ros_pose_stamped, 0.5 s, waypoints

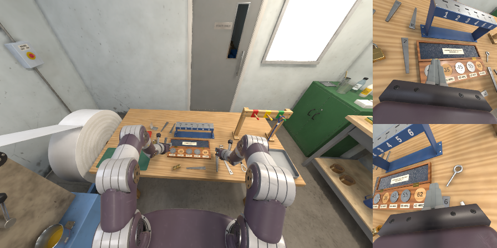R 587 -210 920, 73 24 -64, 9 -96 -26, 0. L 599 148 946, 70 -37 -62, -32 -93 20, 0. Base. Camera 26 3 1706, 73 3 -68, 4 -100 0
right_pose: {position: {x: 0.5870, y: -0.2095, z: 0.9202}, orientation: {x: -0.905, y: 0.012, z: -0.401, w: 0.138}}
right_gripper: {position: 0.0000}
left_pose: {position: {x: 0.5992, y: 0.1479, z: 0.9458}, orientation: {x: 0.893, y: -0.105, z: 0.408, w: 0.160}}
left_gripper: {position: 0.0000}
base: {forward: 0.0000, left: 0.0000, turn_left: 0.000}

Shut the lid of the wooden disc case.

right_pose: {position: {x: 0.5873, y: -0.2091, z: 0.9201}, orientation: {x: -0.906, y: 0.013, z: -0.401, w: 0.138}}
left_pose: {position: {x: 0.6000, y: 0.2180, z: 0.9189}, orientation: {x: 0.904, y: -0.012, z: 0.401, w: 0.147}}
left_gripper: {position: 0.0001}
base: {forward: -0.0001, left: -0.0001, turn_left: 0.000}
